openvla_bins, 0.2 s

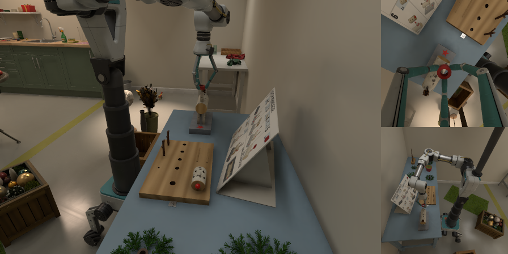R 52 -192 1000, -2 89 46, -99 -8 11, 29, tips 0 -21 199, 18 10 199, -18 11 199. Base. Camera 511, 1 -89 -46

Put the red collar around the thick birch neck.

130 133 137 128 128 128 21 128 128 128 128 128 128 128 128 128 128 128 128
